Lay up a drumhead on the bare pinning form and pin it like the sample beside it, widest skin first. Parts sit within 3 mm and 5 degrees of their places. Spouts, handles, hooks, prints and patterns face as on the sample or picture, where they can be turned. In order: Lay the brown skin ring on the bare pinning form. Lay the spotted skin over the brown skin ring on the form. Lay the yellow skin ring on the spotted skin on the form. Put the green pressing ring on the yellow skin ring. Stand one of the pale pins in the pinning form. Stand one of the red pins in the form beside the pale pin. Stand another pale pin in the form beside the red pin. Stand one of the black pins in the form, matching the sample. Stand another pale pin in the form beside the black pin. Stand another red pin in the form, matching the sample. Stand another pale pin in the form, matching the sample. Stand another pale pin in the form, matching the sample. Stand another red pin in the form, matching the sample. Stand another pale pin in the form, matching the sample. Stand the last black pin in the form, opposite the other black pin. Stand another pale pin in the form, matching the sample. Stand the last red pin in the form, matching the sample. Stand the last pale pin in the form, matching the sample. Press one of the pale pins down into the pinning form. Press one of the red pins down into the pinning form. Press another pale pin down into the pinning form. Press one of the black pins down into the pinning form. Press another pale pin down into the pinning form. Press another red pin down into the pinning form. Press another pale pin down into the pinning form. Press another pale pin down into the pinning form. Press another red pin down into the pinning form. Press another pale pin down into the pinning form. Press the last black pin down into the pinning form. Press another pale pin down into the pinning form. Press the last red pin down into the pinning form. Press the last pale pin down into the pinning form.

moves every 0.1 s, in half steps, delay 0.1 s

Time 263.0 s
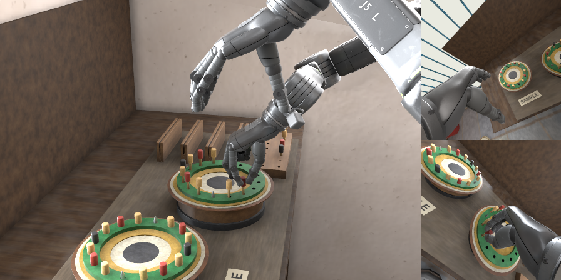C523 R517625493497600500400497504005t515536625i524555626m506558625r490541561l478540555e568586567 L510557420500600500598500479096t515512623i521394624m504394625r487393622l472396602e570549358

R500490502t500498500i500502500m500502500
R502472502t500498500i500503500m500503500
R503460506t500494500i500507500m500505500
R509458525t500492500i500510500m500508500r500500502l501500501e497478521
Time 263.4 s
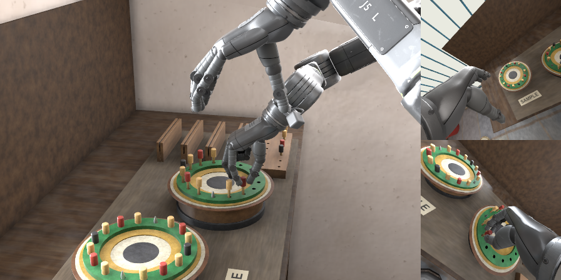C523 R517622493497600500400497504010t515534625i524558626m506561625r490540561l478540556e567585568 L510557420500600500598500479096t515512623i521394624m504394625r487393622l472396602e570549358

R519464548m500506500l501499503e508480543
R529478579r500500502e532484572
R539492604r500500502e555488593
R545504621r500500502l500500501e577484606
